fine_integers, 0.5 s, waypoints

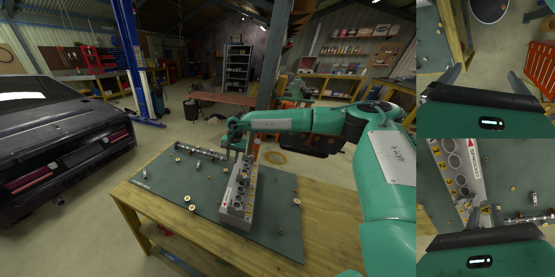R 621 -281 222, 1 0 -100, 60 80 1, 29. L 377 298 573, -1 0 -100, -57 82 0, 110. Base. Head -16 32. Camera 141 -24 673, 82 -23 -53, -27 -96 0
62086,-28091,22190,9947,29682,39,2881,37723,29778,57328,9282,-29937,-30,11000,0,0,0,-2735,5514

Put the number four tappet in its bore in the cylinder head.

55813,-32151,17267,9990,29735,5,0,37753,29702,57337,9284,-29945,-48,11000,3,4,0,-2735,5514
